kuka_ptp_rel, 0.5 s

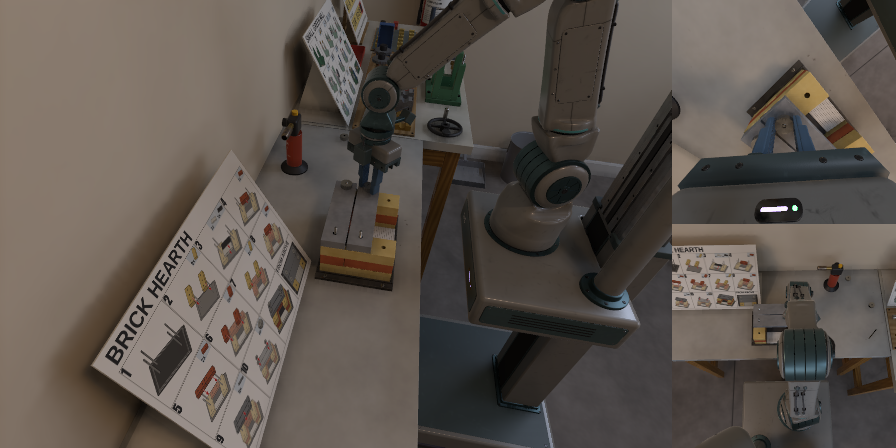R joints -15 10 -15 130 4 41 125, 416 5 119, 0 0 -100, -79 61 0, 25. Torso joints 513. Base. Camera 397 753 683, 8 -73 -68, -98 -17 6

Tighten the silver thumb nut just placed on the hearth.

PTP_REL {A1 -3.65, A2 0.20, A3 -4.01, A4 -0.01, A5 1.10, A6 0.19, A7 29.50}
GRIP(36.0)
